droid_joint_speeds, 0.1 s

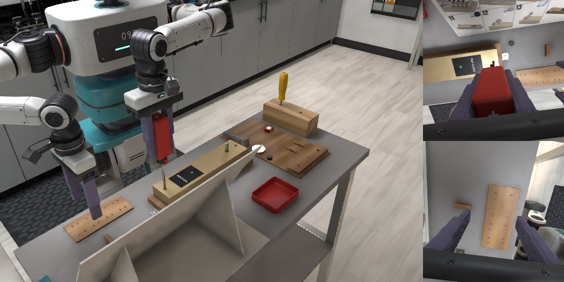R joints 88 69 -92 119 -93 87 -44, 387 -307 84, 0 0 -100, -100 -7 0, 85. L joints 103 -11 -92 62 -76 92 -103, 449 -117 192, 0 -1 -100, 7 -100 1, 42. Torso joints 391. Base. Camera 1088 -489 696, -64 53 -55, 65 76 -2

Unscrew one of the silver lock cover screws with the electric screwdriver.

[-0.02, -0.01, -0.01, -0.01, -0.01, -0.02, -0.01, 0.33, -0.04, -0.04, -0.03, -0.07, -0.02, -0.02, -0.03, 0.75, -0.001, 0.000, 0.000, 0.00]
